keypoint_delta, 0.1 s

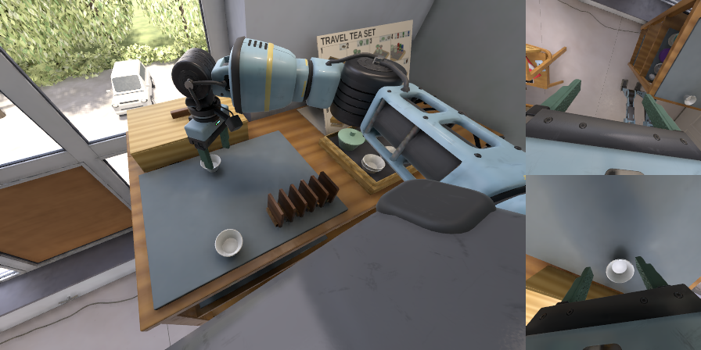R -123 365 372, 1 100 -1, -39 0 -92, 76. L -487 146 7, 0 100 0, 87 0 50, 110. Base. Head -30 51. Camera 439, 0 78 63, 100 0 0

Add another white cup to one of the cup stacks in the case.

R479502500499500500497500500 L500500500 B500500500
